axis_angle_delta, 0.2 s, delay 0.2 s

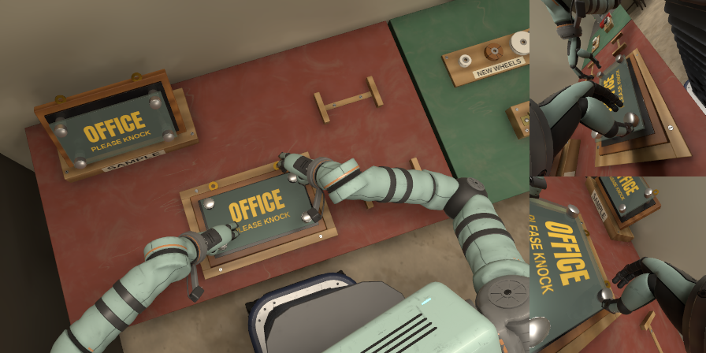R 457 -21 82, 0 0 -100, 87 50 0, 33, tips 13 17 105, 18 62 105, 3 62 105. L 363 176 82, 0 -1 -100, -34 94 0, 33, tips 13 -16 105, 17 -62 105, 4 -62 105. Base. Camera 235 139 1163, 21 -9 -97, -32 -95 2

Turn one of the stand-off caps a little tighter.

right position: 0.0 -0.2 0.2; rotation: -0.01 0.00 1.00 16.1; gripper: 3.3; thumb: 0.0 0.0 0.0; index: 0.0 0.0 0.0; middle: 0.0 0.1 0.0
left position: -0.1 0.2 0.3; rotation: 0.00 0.01 1.00 16.0; gripper: 3.3; thumb: 0.0 0.0 0.0; index: -0.1 0.1 0.0; middle: 0.0 0.0 0.0
